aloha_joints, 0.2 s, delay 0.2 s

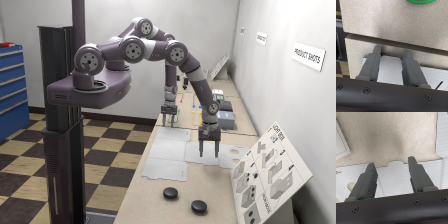R joints -17 74 6 69 -4 26 -69, 546 -48 72, 9 0 -100, -100 1 -9, 56. L joints 39 50 53 72 23 10 -152, 317 379 17, -1 -9 -100, 100 0 -1, 39. Torso joints 829. Base. Camera 454 -1195 651, -9 94 -33, 99 11 7
[0.685, 0.866, 0.923, 1.253, 0.401, 0.170, -2.649, 0.42, -0.295, 1.289, 0.104, 1.203, -0.065, 0.462, -1.211, 0.60, 0.829, 0.000, 0.000, 0.000]

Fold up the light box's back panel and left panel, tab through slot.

[0.776, 0.843, 1.007, 1.113, 0.579, 0.365, -2.910, 0.37, -0.294, 1.289, 0.105, 1.204, -0.064, 0.461, -1.213, 0.60, 0.829, 0.000, 0.000, 0.000]
